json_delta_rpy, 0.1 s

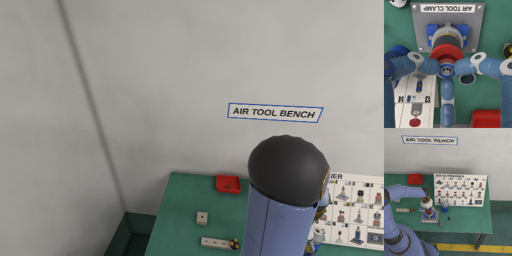R 228 -274 148, 0 0 -100, 80 59 0, 20, tips 0 -19 133, 15 8 132, -15 9 133. Base. Camera 26 125 789, 83 -25 -50, -28 -96 0

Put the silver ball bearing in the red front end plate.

{"arm": {"position": {"x": 0.1, "y": 0.1, "z": -2.1}, "grip": 0.03}}
